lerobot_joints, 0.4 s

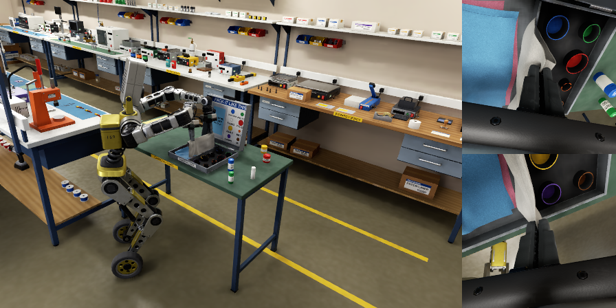R joints 112 11 -101 91 105 -102 42, 416 -55 154, 3 -34 -94, 56 -77 30, 2. L joints 108 19 -106 67 118 -72 79, 560 50 152, 9 -29 -95, 56 -78 29, 3. Torso joints 316. Base. Camera 68 -1978 1019, 27 85 -44, 96 -28 5
{"right_j1.pos": 112.0, "right_j2.pos": 11.0, "right_j3.pos": -101.1, "right_j4.pos": 91.2, "right_j5.pos": 105.3, "right_j6.pos": -102.2, "right_j7.pos": 42.1, "right_grip.pos": 2, "left_j1.pos": 108.1, "left_j2.pos": 19.1, "left_j3.pos": -105.7, "left_j4.pos": 67.0, "left_j5.pos": 117.8, "left_j6.pos": -72.4, "left_j7.pos": 78.7, "left_grip.pos": 2, "t1.pos": 315.6, "forward.pos": 0.0, "left.pos": 0.0, "turn_left.pos": 0.0}

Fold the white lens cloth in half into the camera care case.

{"right_j1.pos": 115.0, "right_j2.pos": 13.6, "right_j3.pos": -104.7, "right_j4.pos": 87.7, "right_j5.pos": 108.2, "right_j6.pos": -102.0, "right_j7.pos": 35.4, "right_grip.pos": 4, "left_j1.pos": 107.2, "left_j2.pos": 10.7, "left_j3.pos": -104.5, "left_j4.pos": 54.1, "left_j5.pos": 119.5, "left_j6.pos": -77.0, "left_j7.pos": 75.4, "left_grip.pos": 5, "t1.pos": 315.2, "forward.pos": -0.1, "left.pos": 0.0, "turn_left.pos": 0.0}
